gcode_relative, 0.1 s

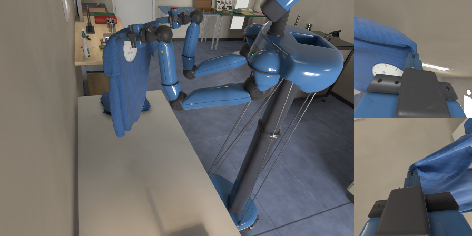R 632 -213 718, 96 -14 -24, -24 5 -97, 2. L 724 156 717, 96 -16 -24, 21 -15 97, 4. Base. Camera 306 1127 1061, 9 -80 -60, -98 -18 10

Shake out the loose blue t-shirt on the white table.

T1 G91 G1 X-5.8 Y-4.3 Z-5.3 A-0.2 B0.4 C-1.2 S0.7
T2 G91 G1 X13.6 Y-10.5 Z-5.1 A1.2 B0.2 C-1.4 S2.8
